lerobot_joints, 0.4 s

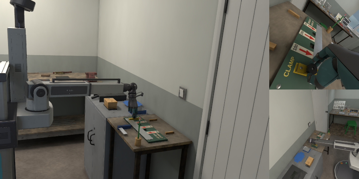R joints -10 87 260 -34 -102 113, 766 17 47, 1 0 -100, -26 -97 -1, 25, tips 15 26 122, 25 66 123, 6 67 123, -8 28 64, -17 31 56. Torso joints 688. Base. Camera -11 -1730 739, 39 89 -24, 92 -38 7
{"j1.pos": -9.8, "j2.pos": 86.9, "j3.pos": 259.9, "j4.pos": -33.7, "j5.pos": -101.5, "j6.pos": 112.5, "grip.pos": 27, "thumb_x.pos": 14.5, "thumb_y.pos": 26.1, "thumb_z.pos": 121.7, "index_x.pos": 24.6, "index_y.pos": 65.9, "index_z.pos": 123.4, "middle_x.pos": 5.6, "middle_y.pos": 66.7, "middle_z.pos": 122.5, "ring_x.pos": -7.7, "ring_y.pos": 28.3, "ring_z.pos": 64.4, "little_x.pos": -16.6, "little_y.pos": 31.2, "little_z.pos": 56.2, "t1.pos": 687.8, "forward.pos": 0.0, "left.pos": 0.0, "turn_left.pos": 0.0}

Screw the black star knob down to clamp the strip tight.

{"j1.pos": -8.4, "j2.pos": 87.1, "j3.pos": 302.5, "j4.pos": -27.3, "j5.pos": -113.3, "j6.pos": 131.0, "grip.pos": 11, "thumb_x.pos": 18.0, "thumb_y.pos": 46.5, "thumb_z.pos": 114.6, "index_x.pos": 22.2, "index_y.pos": 52.5, "index_z.pos": 120.4, "middle_x.pos": 6.2, "middle_y.pos": 57.8, "middle_z.pos": 119.1, "ring_x.pos": -7.9, "ring_y.pos": 28.6, "ring_z.pos": 64.2, "little_x.pos": -16.3, "little_y.pos": 30.9, "little_z.pos": 57.2, "t1.pos": 687.9, "forward.pos": 0.0, "left.pos": 0.0, "turn_left.pos": 0.0}
